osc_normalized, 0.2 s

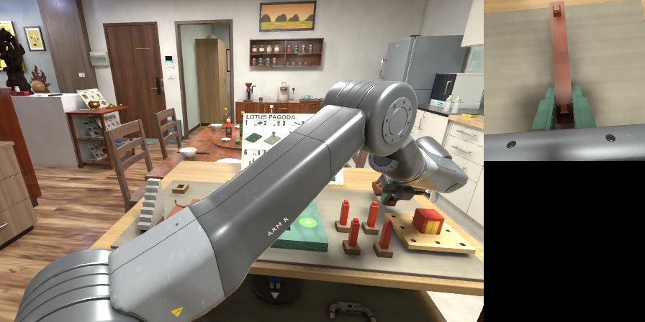R 643 -568 913, 53 -1 -85, -1 -100 1, 17. Base. Camera -97 -183 1299, 93 11 -34, 11 -99 0

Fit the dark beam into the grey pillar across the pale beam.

[-0.027, 0.120, 0.187, 0.000, 0.000, 0.000, 1.00, 0.000, 0.000, 0.000]
